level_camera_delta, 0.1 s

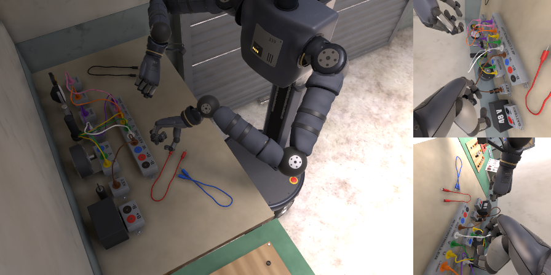R -233 999 898, -56 82 -13, 22 0 -98, 11, tips 17 28 106, 18 65 107, 7 43 74, -10 40 66, -21 39 59. L -156 1020 667, -39 65 -65, 86 0 -51, 11, tips 17 -28 106, 17 -66 108, 6 -44 74, -10 -40 66, -22 -39 60. Base. Camera 1214, 0 82 57, 100 0 0

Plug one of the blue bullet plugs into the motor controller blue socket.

R500501501500500499501t501501500m500500500r500500500l500500500 L500499501501503499499t500500500i500500500m500500500r500499499l500500500
